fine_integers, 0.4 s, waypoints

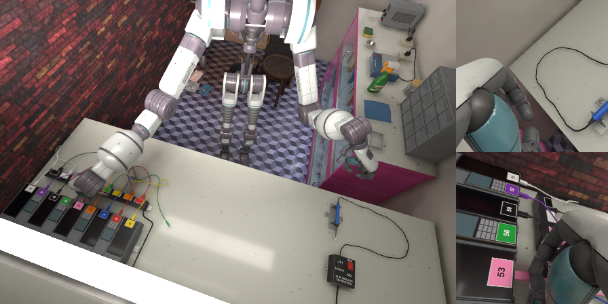R 751 -734 57, 15 -7 -99, -55 -83 -2, 0, tips 21 51 133, 28 66 136, 9 56 78. L 619 483 201, 0 1 -100, -50 -87 -1, 3, tips 24 -41 133, 27 -75 135, 9 -55 93. Base. Camera 1072 -109 1102, -50 2 -86, -4 100 5
75148,-73404,5697,29686,-9023,2577,0,2074,5065,13333,2783,6558,13627,871,5617,7849,61911,48336,20149,-30257,8086,20,277,2432,-4147,13288,2681,-7459,13536,884,-5469,9281,0,0,0

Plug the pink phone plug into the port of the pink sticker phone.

74989,-73384,5722,29720,-8951,2542,0,2588,6153,12644,3027,5360,12815,872,5569,7996,62090,48306,20064,-30260,8087,52,264,2434,-4195,13363,2662,-7478,13590,883,-5467,9357,10,-1,6
